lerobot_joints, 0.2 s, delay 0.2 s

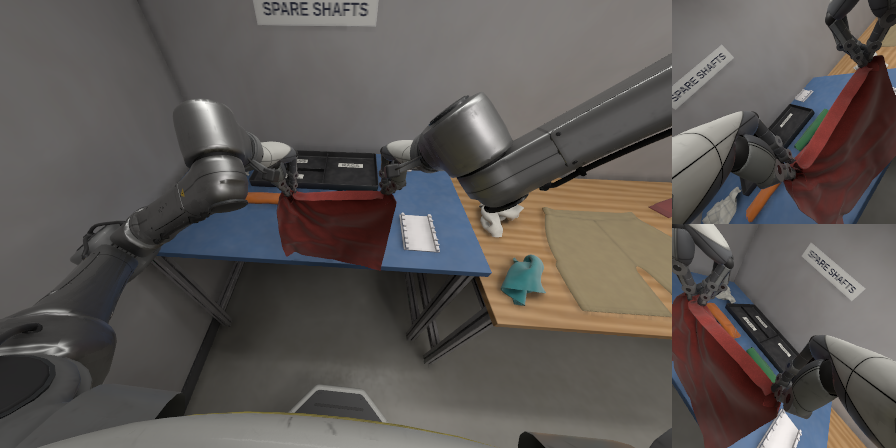R joints 130 58 -131 141 36 -46 115, 540 -76 306, 14 0 -99, 93 34 13, 0, tips 18 47 131, 26 52 135, 5 49 135, -12 51 131. L joints 45 45 -29 144 43 -105 53, 540 156 290, 14 0 -99, -93 34 -13, 0, tips 17 -42 135, 25 -55 136, 8 -54 135, -11 -52 132. Torso joints 834. Base. Head 5 48. Camera 134 7 630, 66 6 -75, 9 -100 0
{"right_j1.pos": 129.6, "right_j2.pos": 57.6, "right_j3.pos": -131.5, "right_j4.pos": 141.2, "right_j5.pos": 35.8, "right_j6.pos": -46.4, "right_j7.pos": 115.0, "right_grip.pos": 0, "right_thumb_x.pos": 18.2, "right_thumb_y.pos": 46.7, "right_thumb_z.pos": 131.1, "right_index_x.pos": 25.6, "right_index_y.pos": 51.9, "right_index_z.pos": 135.0, "right_middle_x.pos": 5.3, "right_middle_y.pos": 49.0, "right_middle_z.pos": 134.6, "right_ring_x.pos": -11.6, "right_ring_y.pos": 51.5, "right_ring_z.pos": 130.9, "left_j1.pos": 44.7, "left_j2.pos": 44.8, "left_j3.pos": -29.3, "left_j4.pos": 144.2, "left_j5.pos": 43.1, "left_j6.pos": -105.0, "left_j7.pos": 52.7, "left_grip.pos": 0, "left_thumb_x.pos": 17.0, "left_thumb_y.pos": -42.0, "left_thumb_z.pos": 135.3, "left_index_x.pos": 25.4, "left_index_y.pos": -54.5, "left_index_z.pos": 135.9, "left_middle_x.pos": 7.9, "left_middle_y.pos": -54.4, "left_middle_z.pos": 134.7, "left_ring_x.pos": -11.2, "left_ring_y.pos": -51.7, "left_ring_z.pos": 131.6, "t1.pos": 833.5, "forward.pos": 0.0, "left.pos": 0.0, "turn_left.pos": 0.0, "pan.pos": 5.0, "tilt.pos": 48.0}

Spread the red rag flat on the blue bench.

{"right_j1.pos": 129.7, "right_j2.pos": 57.6, "right_j3.pos": -131.5, "right_j4.pos": 141.2, "right_j5.pos": 35.8, "right_j6.pos": -46.4, "right_j7.pos": 115.0, "right_grip.pos": 0, "right_thumb_x.pos": 21.0, "right_thumb_y.pos": 74.8, "right_thumb_z.pos": 115.1, "right_index_x.pos": 18.1, "right_index_y.pos": 29.7, "right_index_z.pos": 123.0, "right_middle_x.pos": 4.7, "right_middle_y.pos": 38.9, "right_middle_z.pos": 127.8, "right_ring_x.pos": -11.6, "right_ring_y.pos": 51.4, "right_ring_z.pos": 130.9, "left_j1.pos": 44.7, "left_j2.pos": 44.8, "left_j3.pos": -29.2, "left_j4.pos": 144.2, "left_j5.pos": 43.1, "left_j6.pos": -105.0, "left_j7.pos": 52.7, "left_grip.pos": 0, "left_thumb_x.pos": 23.1, "left_thumb_y.pos": -86.1, "left_thumb_z.pos": 111.2, "left_index_x.pos": 19.0, "left_index_y.pos": -31.2, "left_index_z.pos": 123.9, "left_middle_x.pos": 5.6, "left_middle_y.pos": -43.9, "left_middle_z.pos": 128.7, "left_ring_x.pos": -11.2, "left_ring_y.pos": -52.3, "left_ring_z.pos": 131.6, "t1.pos": 833.6, "forward.pos": 0.0, "left.pos": 0.0, "turn_left.pos": 0.0, "pan.pos": 5.0, "tilt.pos": 48.0}
